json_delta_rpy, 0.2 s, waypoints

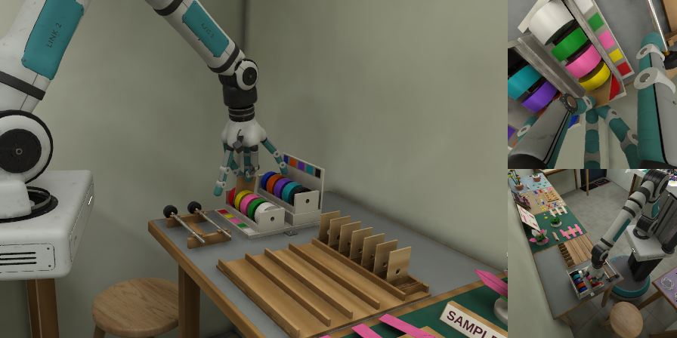R 508 313 97, 13 13 -98, -35 93 8, 1, tips 0 -7 146, 95 -31 143, 7 7 147, -6 7 148, -89 -29 145. Base. Camera 300 -808 448, 19 94 -28, 98 -18 4

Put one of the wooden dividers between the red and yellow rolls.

{"arm": {"position": {"x": 1.1, "y": 1.0, "z": -4.6}, "rotation": {"roll": 0.2, "pitch": -0.6, "yaw": 0.0}, "grip": 0.00, "thumb": {"thumb_x": 0.0, "thumb_y": 7.9, "thumb_z": -4.6}, "index": {"index_x": 4.6, "index_y": -1.6, "index_z": -3.6}, "middle": {"middle_x": -5.5, "middle_y": -6.2, "middle_z": -4.6}, "ring": {"ring_x": 6.1, "ring_y": -8.0, "ring_z": -5.6}, "little": {"little_x": -0.4, "little_y": -0.2, "little_z": 0.0}}}
